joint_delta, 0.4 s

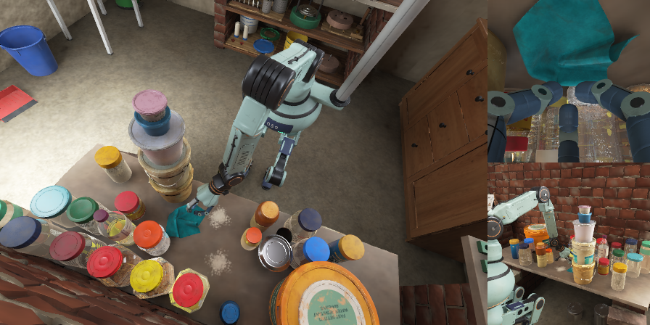R joints 9 50 108 36 -28 -66, 530 -175 85, 46 -38 -80, 86 41 30, 13, tips 0 -15 147, 13 8 146, -13 7 147. Torso joints 65. Base. Camera 765 11 977, -51 -8 -86, -37 92 13

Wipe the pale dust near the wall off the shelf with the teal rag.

R513519473464518501500t500500500i499499500m500500500
